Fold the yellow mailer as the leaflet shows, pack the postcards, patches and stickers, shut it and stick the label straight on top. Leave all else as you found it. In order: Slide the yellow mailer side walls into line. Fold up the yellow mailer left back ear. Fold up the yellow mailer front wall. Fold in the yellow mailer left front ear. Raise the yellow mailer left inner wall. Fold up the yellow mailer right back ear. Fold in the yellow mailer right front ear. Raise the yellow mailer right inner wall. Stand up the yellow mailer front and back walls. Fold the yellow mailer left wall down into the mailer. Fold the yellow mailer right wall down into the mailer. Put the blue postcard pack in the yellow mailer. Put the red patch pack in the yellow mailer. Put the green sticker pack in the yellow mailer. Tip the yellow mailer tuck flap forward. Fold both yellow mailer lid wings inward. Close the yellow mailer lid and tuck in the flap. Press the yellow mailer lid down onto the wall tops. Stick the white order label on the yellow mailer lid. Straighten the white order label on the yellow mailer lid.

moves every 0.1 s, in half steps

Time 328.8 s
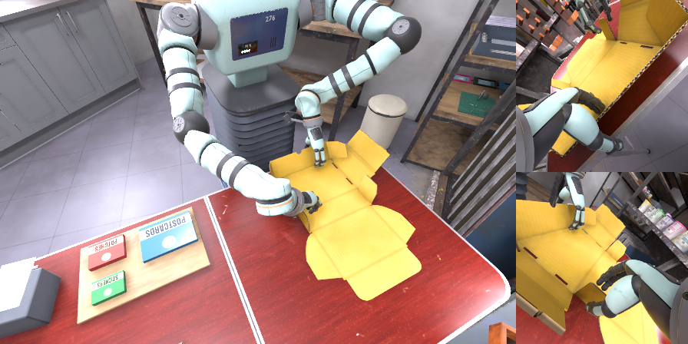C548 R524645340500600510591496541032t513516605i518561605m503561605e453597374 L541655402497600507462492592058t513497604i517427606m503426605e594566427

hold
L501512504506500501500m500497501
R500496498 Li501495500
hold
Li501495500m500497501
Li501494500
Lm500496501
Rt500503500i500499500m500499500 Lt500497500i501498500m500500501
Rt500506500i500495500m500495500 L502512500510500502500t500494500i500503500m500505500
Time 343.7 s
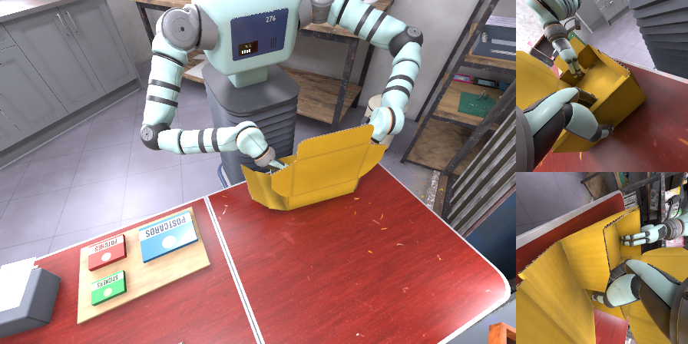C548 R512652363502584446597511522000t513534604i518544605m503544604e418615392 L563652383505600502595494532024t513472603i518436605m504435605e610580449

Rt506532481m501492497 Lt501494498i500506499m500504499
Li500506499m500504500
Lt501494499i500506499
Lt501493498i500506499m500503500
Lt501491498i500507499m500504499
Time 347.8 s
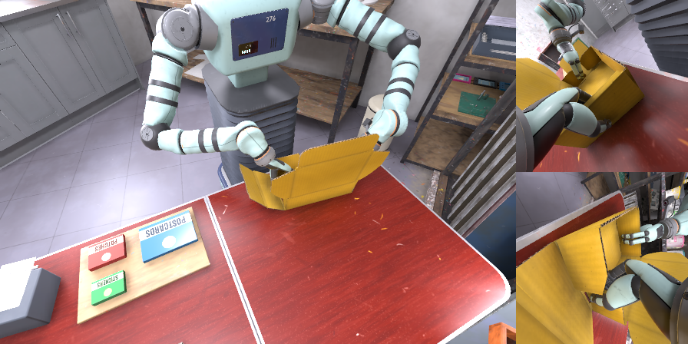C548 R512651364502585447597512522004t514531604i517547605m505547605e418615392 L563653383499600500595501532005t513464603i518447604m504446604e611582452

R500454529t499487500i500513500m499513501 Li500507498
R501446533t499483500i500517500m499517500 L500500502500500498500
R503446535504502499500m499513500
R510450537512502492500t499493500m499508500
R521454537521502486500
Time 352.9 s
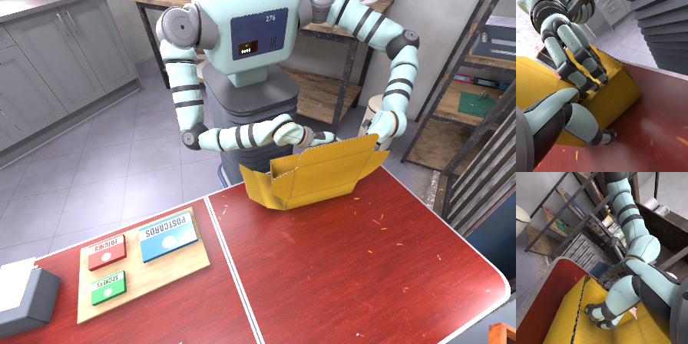C548 R553642394540591503591459510040t513513604i518565605m503566605e444625401 L563654383500600500595500532028t512481604i518441605m504440605e610583451

Ri500501500 L500496500t500497500i500505500m499504500
R496520499m501484498 L500496500t500497500i500505500m500504500
R498520500 L498494500t500496500i500506500m500504500
Lt500496500i500500499m500504500
L500496500t500496500i500499499m500505500
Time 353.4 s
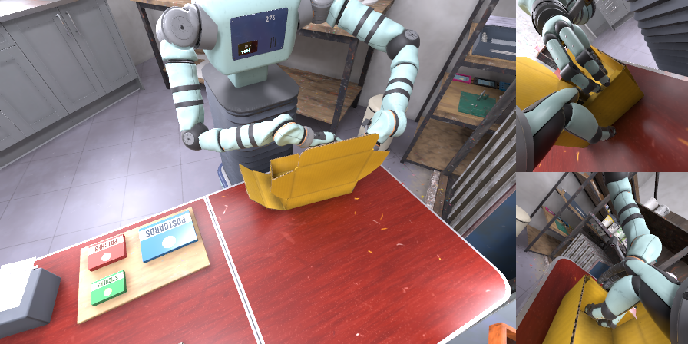C548 R553642394540591503591459510040t513513604i518565605m503566605e444625401 L563654383500600500595500532020t513477604i518445606m503444605e610582451

L502496500t500496500m500499500
Lt500496500m500499500
Lt500496500i500499500
Lt500496500
Lt500496500i500499500
Lt500496500
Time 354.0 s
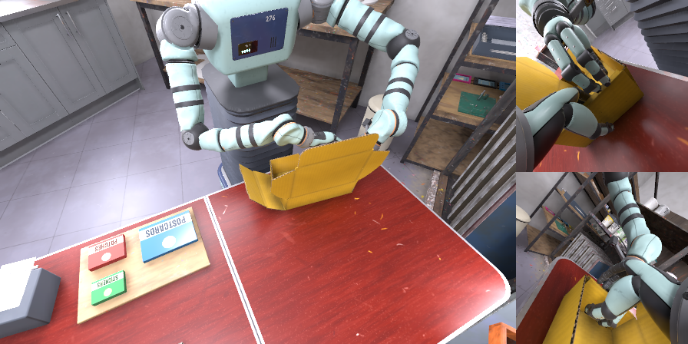C548 R553642394540591503591459509040t513513604i518565605m503565605e444625401 L563653383500600500595500532014t513470604i518443605m503443606e610582451

Rm501485499 Lt500496500
Lt500496500i500499500
Lt500496500
Lt500496500
Rm500486498 Lt500495498i500504500m500503499
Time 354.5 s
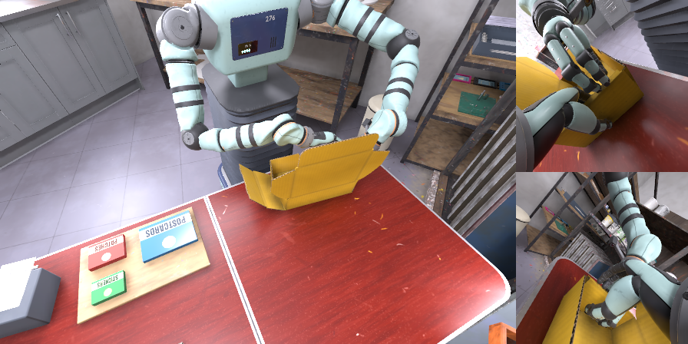C548 R553641394541591503591459509040t513513604i518565605m504565605e444625401 L563653383500600500595500532010t513465605i518442605m503443606e610582451

R498522500 Lt501492496i499507499m500505498
Lt500500498i500503499m500502499
R496524499 L498500500t500514501i500495500m500495500
R496526499 L498500500t500522501i500490500m500491500
R496528499m501487499 L500502500t500521501i500490501m500491500
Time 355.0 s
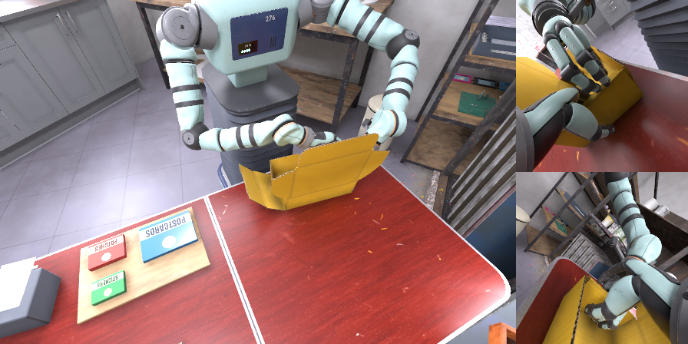C548 R553642394541591503591459510039t513513604i518565605m503565604e444625401 L563654384500600500595500532027t513478605i518438605m503438605e610582451

hold
Rm501487500 L500502500i500498500
hold
L500500500
hold
hold
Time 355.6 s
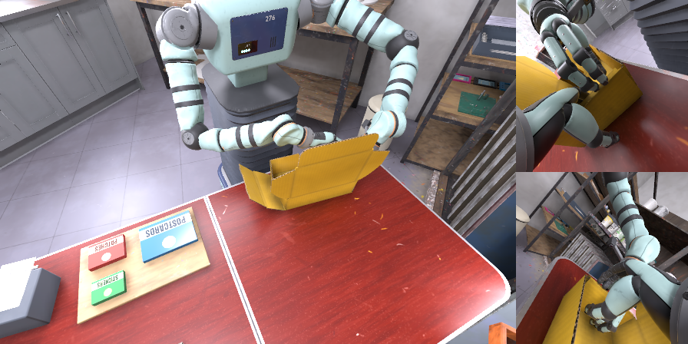C548 R553642394541591503591459509040t513513604i518566605m504566605e444625401 L563655384500600500595500532040t513487604i518435605m503434605e610583451

R496510499
R496494499m500487500
R496484499 L500498500
R494476501
R495478503m500498499
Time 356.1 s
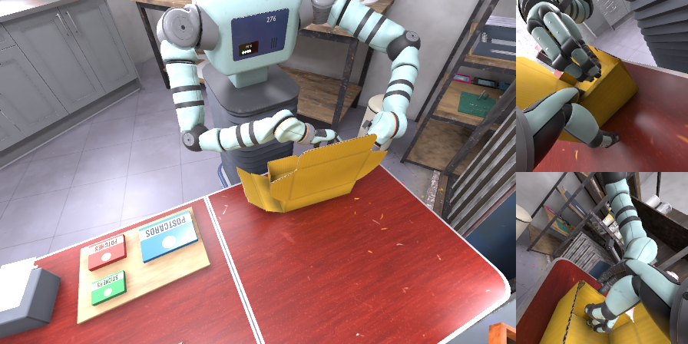C548 R552639393538593504592462509034t513513604i518566605m504554605e444624399 L564655383500600500595500532040t513487604i518434605m503434605e610583451

Rm500508500
Rm500511500
Rm500510500
hold
hold
hold
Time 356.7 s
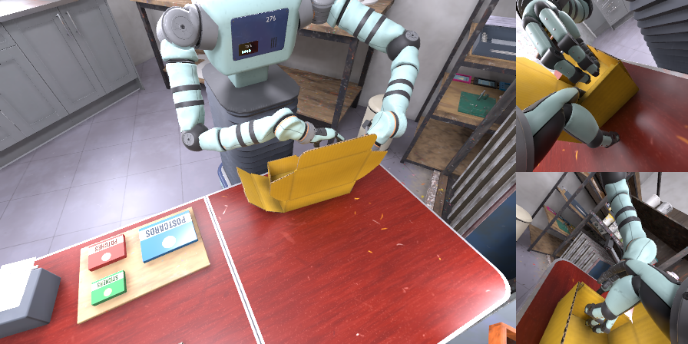C548 R552638393537593504592463509040t513513604i518566605m504565605e445623398 L564655383500600500595500532040t513487604i518434605m503434605e610583451

hold
R498500502
R496500501
hold
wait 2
R488458497500502498500e498496491 L492460500500498502500
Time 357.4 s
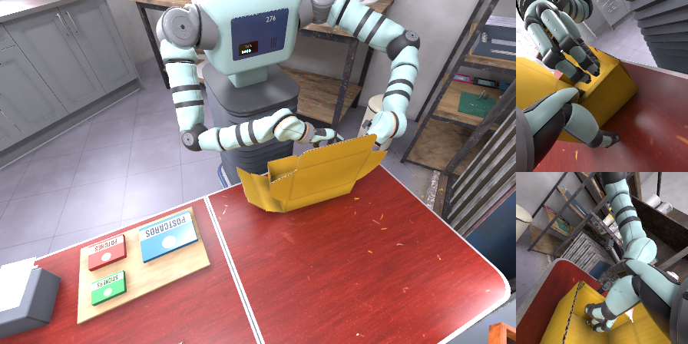C548 R552638393537593504592463509040t513513604i518566605m504565605e444624398 L564655383500600500595500532040t513487604i518434605m503434605e610583451

R471424492501502496500e486488481 L487424501499498504500
R438440483499502494500e450490485 L485412503499498506500
R410472471498504489500 L482416500499496506500
R397488466501506488500 L470432496499488504500
R395490465501506488500 L461452492500480502500
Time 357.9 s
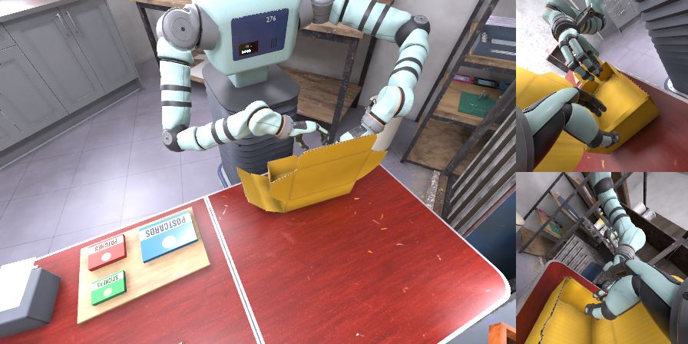C548 R534626387544590502589456506040t513513604i518566605m504565605e427622397 L559634383496600498593504537040t513487604i518434605m503434605e614573453

R397490466499506487500e396482525 L455472488502474498500
R397490466501506488500e399478532 L453488488502472498500
R397492466501506488500e403470532 L453496488502470498500
R397492466499506487500e410468536 L453498490502470498500
R397490466499504487500e421468544 L453506490500470498500
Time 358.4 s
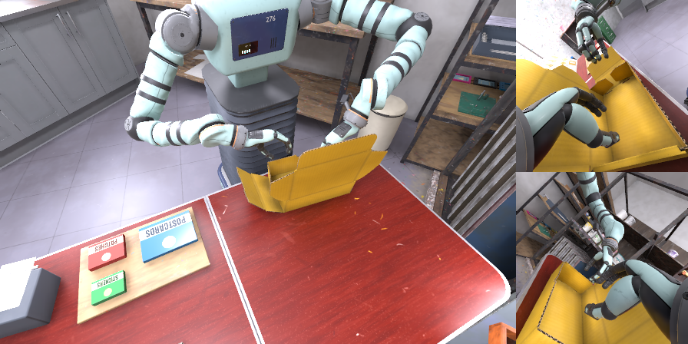C548 R507623376555584499584445501040t513513604i518566605m504565605e399615405 L547631379498600500580502560040t513487604i518434605m503434605e611570447

R397490466501506488500e434474549 L455518490500472498500e476534478
R397494464501506488500e449484555 L465540492500478498500e471578494
R400504462499506487500 L477566495500484498500e467606509
R406520459499508485500 L488576499500490500500e467600520
R413542457499508484500 L498576502e470586524
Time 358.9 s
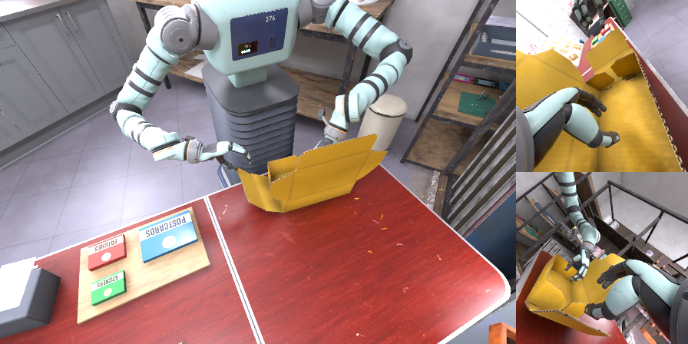C548 R480624365565576496576435497040t513513604i518566605m504565605e387612420 L538645376500600501567500574040t513487604i518434605m503434605e604589446

R426560455499508484500 L502560502e475566523
R441574459499506484500 L501544504e480550518
R473582474499498485500 L502532502e483536515
R502578490500490490500 L502524502e486526509
R510548500 L501512504e493514505
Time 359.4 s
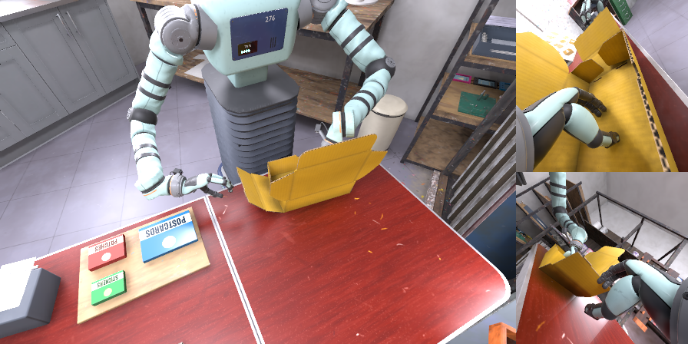C548 R469643356575566496565424497040t513513604i518566605m504565605e396621422 L538656376500600500567500574040t513488604i518435605m503435605e598601450

R505516503500498500500 L503512505
hold
hold
Lm501500501
Li500500501
R502496498
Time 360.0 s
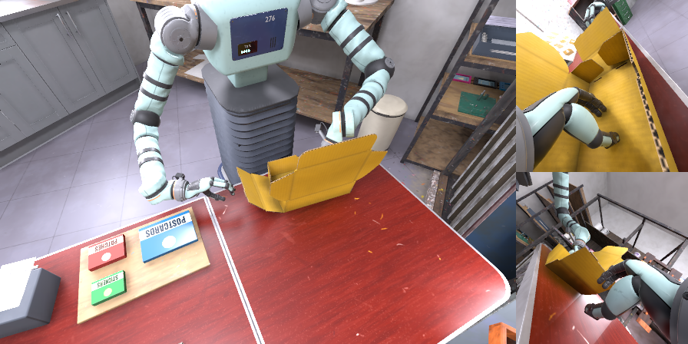C548 R470646356576565497565424498040t513513604i518566605m504565605e397622422 L538656376500600500567500574040t513487604i518435605m503434605e598602450

Lt500499501
L501512504500500498500
hold
hold
R526496503501494496500
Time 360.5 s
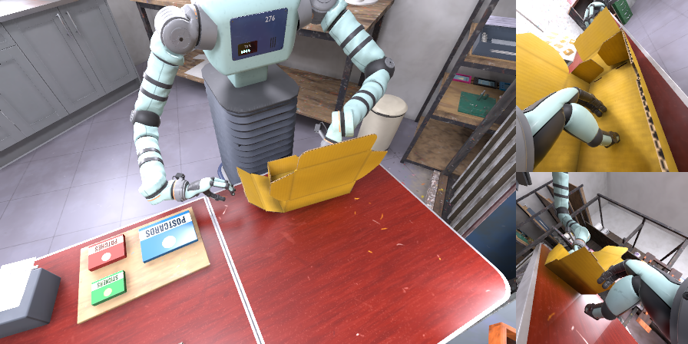C548 R471645356576565498565424498040t513513604i518566605m504565605e397622422 L538656376500600500567500574040t513487605i518435606m504435605e598602450

R551492509499486494500 Lt500499500i500499500m500499500
R559486511499480494500
R557482510501478496500
R555480512500480500500
R555478512500482502500 Li501499500
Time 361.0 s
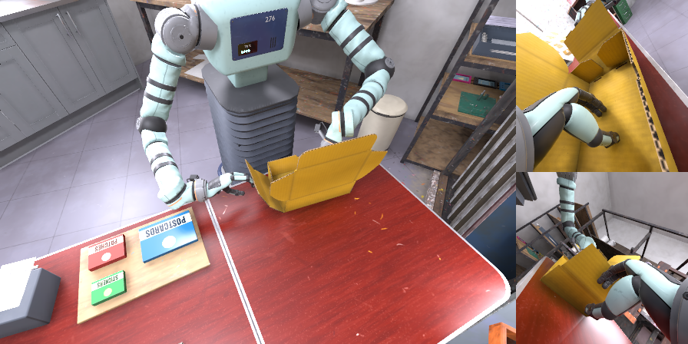C548 R486642360577562512562422509040t513513604i518566605m504565605e405623414 L538656376500600500567500574040t513487605i518435605m504435605e598602450

R556480514499484504500
R554484514499486504500 Li501498500
R553488511500488502500m499500501 Lm499499501
R551494511500490502500 Lt500499499
R547498512500494500500
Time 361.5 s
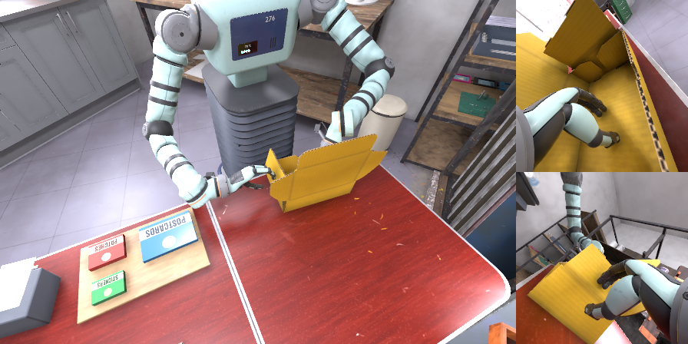C548 R501639364574564520562423517040t513513604i518565605m503566606e412623407 L538656376500600500567500574040t513487604i518434605m504435605e598602450

R543498511500498502500
R539498510498500508500 Lt500498500
R531500509495500515500i500502500m501501500 Li500498500
R523502507493500525500 Lm499498500
R515504505493500533500m501503500
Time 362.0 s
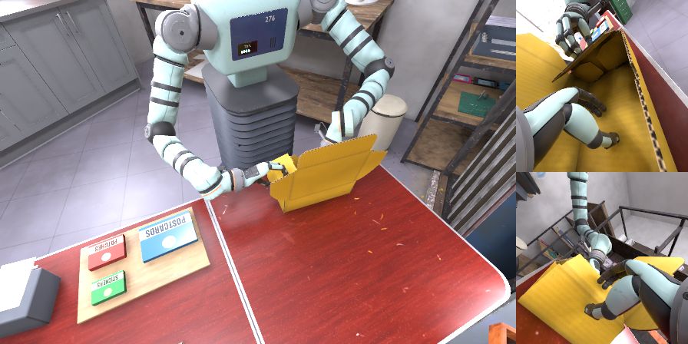C548 R508640366564575518572434520039t513513604i518566605m504565605e415623404 L538656376500600499567500574041t512487604i518434605m503434605e598602450

R511504504492500535500 Lm499498501
R510504502490500537500m500502501
R510504502490500537500 Li500499501m500498501
R510502502491500535500
R508504502491500535500 Lt501498501
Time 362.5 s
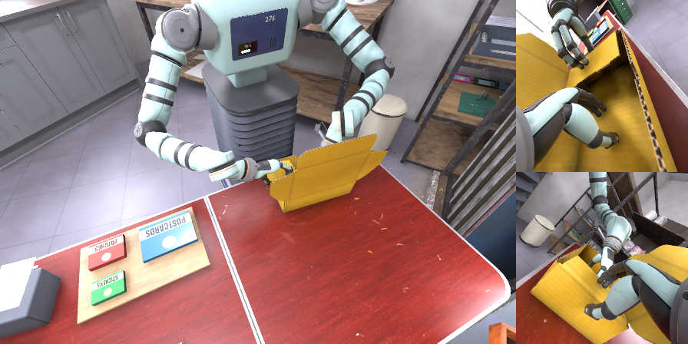C548 R510642367535593509590463525041t513513604i518566605m504567605e413615394 L538656376500600499567501574040t512487604i518434605m503434605e598602450

R508506502492500537500m499500500
R508512502492500537500
R508516502493500533500m499499500 Lm500499501
R508524502495500525500
R506532501497500516500m500498500 Li499500500
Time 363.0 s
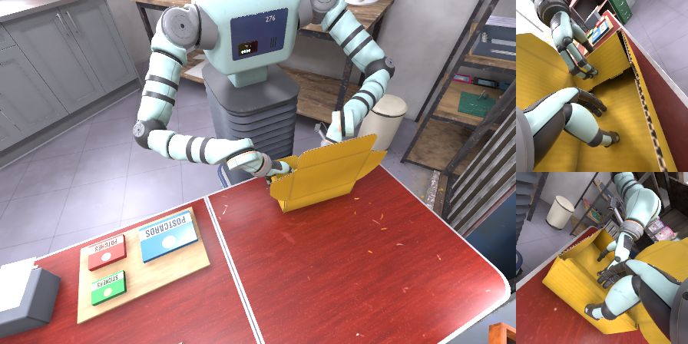C548 R511647367508600502596492527041t513513604i518566605m503567605e418608384 L538656376500600500567500574040t513487605i518434606m503434605e598602450

R502534500500500502500
R498532500501500494500i500499500
R498520502501500494500m501498500
Lm501499501
Li501500500
Ri499499500
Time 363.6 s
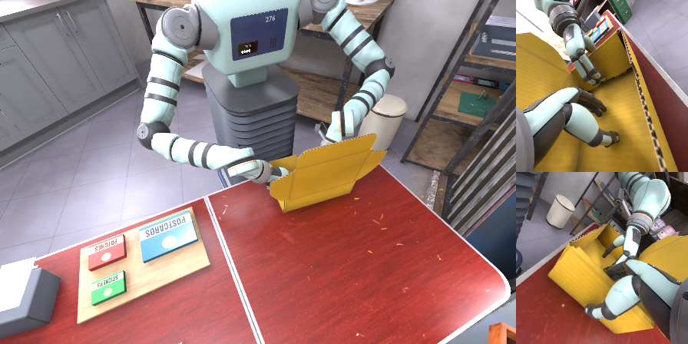C548 R511653367510599503596490527040t513513604i518566605m504566605e419611387 L538656376500600500567500574040t513487605i518434606m503434605e598602450

Rt500503500m500499500
R500498500496500509500t500505500i499500500m500500501 Lt500499499m500499500
R498498500494500519500i501500500m500501500
R498498500495500522500t500501500i501499500m500499500
R498498500495500522500t501512498i500490499m500494499 Li499500500
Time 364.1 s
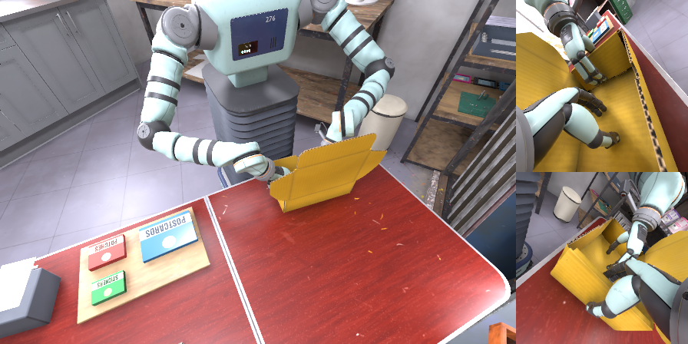C548 R510653367497600499596503527036t513517604i518566605m504566605e421608384 L538656376500600499567501574041t513487604i518434605m504434605e598602450

R496498499495500523500t502521494i499484497m500491498 L501512504t500498500
R496498501495500522500t501515496i499489498m500494498
R498496502t501516496i500489498m500493499
R500494502500500500500t501515496i500490498m500494500 Lt500498501m500499501
R500494502501500494500t502516495i500489497m500494499
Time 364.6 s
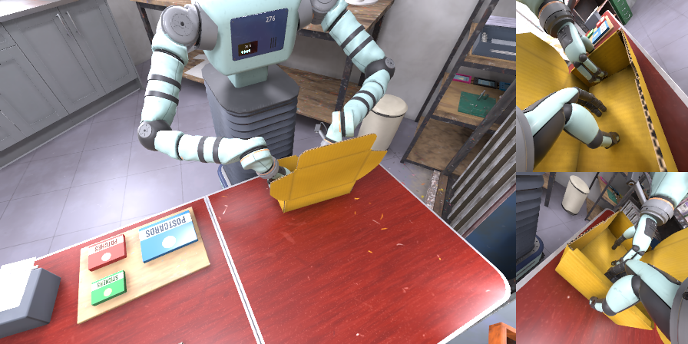C548 R509653366486599496595514526018t513526603i517556604m504557604e424605380 L538656376500600499567501574041t513487604i518434605m504434605e598602450

R498494502501500494500t502518494i500488497m500494499
R498492500501500494500t502520493i500488496m500494498
R500492500501500494500i500488496m500494498
R500492502501500494500t502520492i499488496m500494498
R500492502501498494500t503521491i499488496m500494498
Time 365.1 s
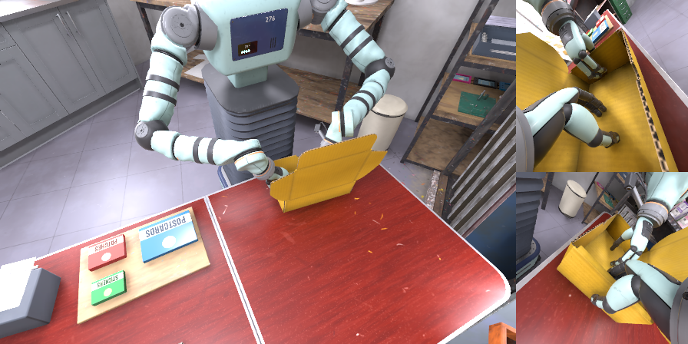C548 R507653366492600497596508527006t513531603i517549603m503551603e421606382 L538656376501600500567500574040t513487605i517435605m503435605e598602450

R502490500501500494500t503522490i499489496m500495499 Lt500497500i501500500
R502490500501500494500t503522490i500489496m500495499
Rt503524489i500488496m500494499
Rt504525488i500486495m501493498
Rt504526487i499485494m501492497
Rt504528485i499483493m501490496
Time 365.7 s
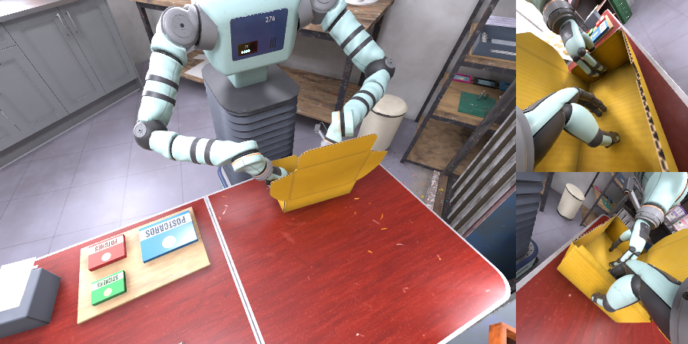C548 R507652366495600498596505527004t513532603i517548604m504549604e420606383 L538656376501600500567500574040t513487605i518434605m504434605e598602450

L501506504
R502496500500500498500t503524488i501486494m500492496 L498472508499504504500i500500501
R500498500501500496500t503521490i502488495m500494497 L495434513494508509500
R498502502501500496500t503519492i502490496 L487428522488514516500t500501500i499500500
R497502503501500496500t503517493i501491497m500495498 L482446529486522519500m500501499
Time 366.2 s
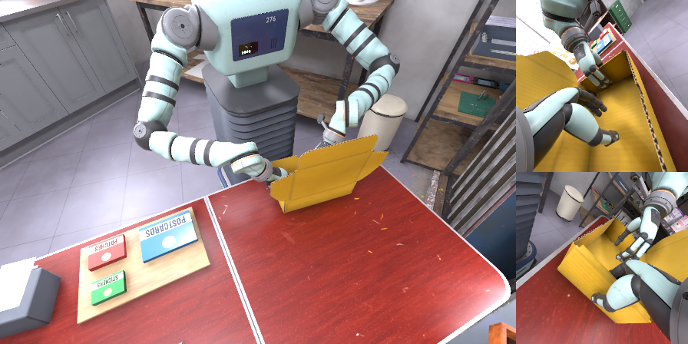C548 R508653366497600499596503527004t512532603i516548604m504549604e419607383 L537647377496600496570505571039t513485605i518434606m504433606e602599452

R497504503501500496500t502516494i501492497 L479460530485524521500
R498506502501500496500t502515494 L475466529485524523500
Rt502515495i500493497 L472468527485524523500t500501500
Rt502514495 L463470521485522521500e498508510
L438482505488516516500e479516485
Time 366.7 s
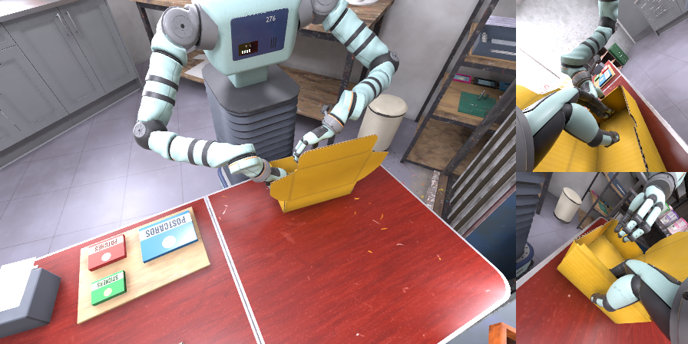C548 R508653366500600500596500527004t513532604i518548604m504549604e418608384 L528636384473595484581532550040t513487605i517434605m504434605e604601459

L414496490494510511500e455526462
Rt501514495i499494498 L415508484
L430516483
L461524492
L488528499
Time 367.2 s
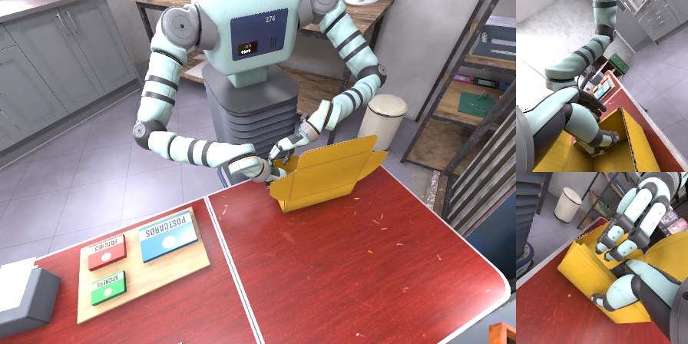C548 R507653366500600500596500527004t513532604i517549605m504549604e419608384 L510639380467593483581537545040t513487605i517434605m504434605e593607450

L500526502
L503522503
L503518503500500500500
Lm500504501
Li501504500m500505502
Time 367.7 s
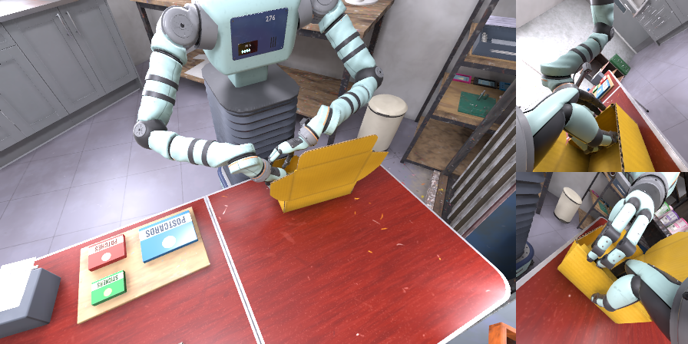C548 R507653366500600499596500527004t512532604i517549605m504549604e419608384 L509642381466592481581539544043t513487605i517431605m503430604e592610452

Lm500506502
Rt502510497i500495499m500495498 Li501505500m500507502
Rt500503499i500498499m500498499 L500514500i500505500
R500506502t500499500i500501500m500501500 Li500506500m500508501
R500508502t500499500 Lm500508501
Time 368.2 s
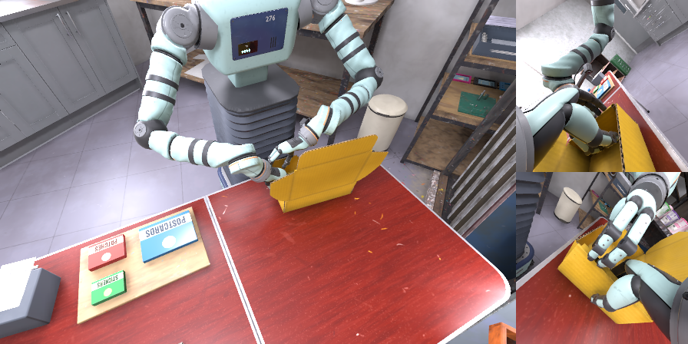C548 R508653366500600500596500527007t512530604i517550605m504550604e419608384 L509642380465592480581540544042t513487605i518433606m504432605e592610452

Rt500499500i500502500m500502500 Lm500509501
R498502500t500498500i500503500m500503500
R498502500t500493500i500506500m500506500 Li499505499
R500502500t500487500i500514500m500514501 Lm500509500
Rt501486500i500513500m500514501
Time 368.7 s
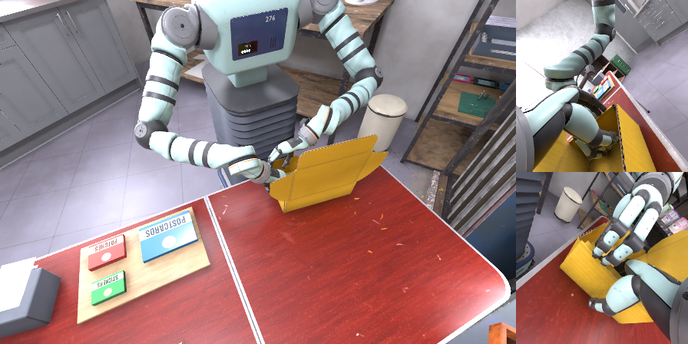C548 R507655366500600500596500527026t512521604i518560605m504560605e419608385 L509642380465592480581540544041t513487605i517434605m504433605e592610452

Rm500509500 Lm500509500
Rt500494500i500503500m500503500 Li500505500m499510501
Lm499510500
hold
Rt500504500i500498500m500498500 L504516501m500510500
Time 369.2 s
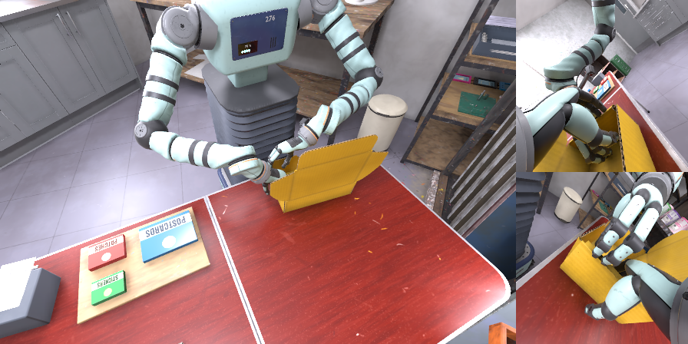C548 R507655366500600500596500527040t512513604i518565605m504566605e419608385 L509642380465592480581540544040t513487605i517435605m503434605e592610452

Rt500505500i500496500m500496500 L504510501i500504500
R500496500i500496500m500495500 L504500501
R500494500t500504500i500496500m500496500 L502494500i501503500m500510499
R500492502t500503500i500496500m500496500 L503490503i501502499
R502492502t500503500m500496500 L505492505i500499500
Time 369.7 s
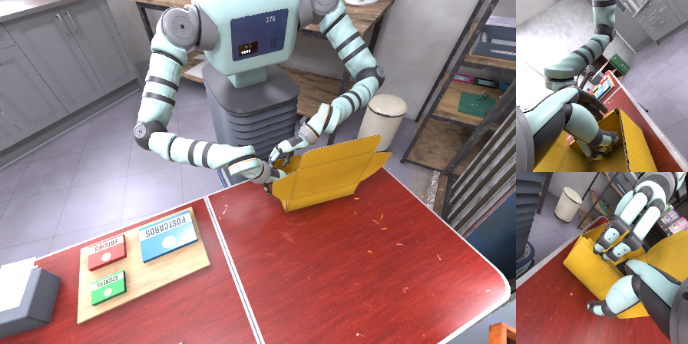C548 R507654366500600500596500527028t513519604i518560605m504560605e418608384 L510641380467592482581538545035t513487605i518438605m503441606e593609451

R502492502t500503500i500501500m500501500 L507496504i500497500m500501499
Rt500503500m500501500 L505504503i500496501m500500499
Rt500504500i500501500 L503510503i500497500m500498499
L502512502m500497500
Rt500504500i500501500 L500516502m500497500
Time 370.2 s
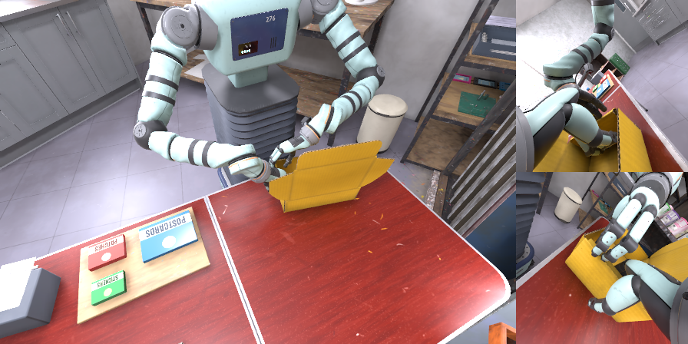C548 R507653366500600500596500527025t513524604i518562605m504561605e419608384 L511642381467592481581538544038t513487605i518434605m503438604e593609452

L500518502m500497501
Rt500503500 L500522502
Rt500503500 L500526500m500500502
Rt500503500 L500528500
Rt500503500 Li500503500m500506503
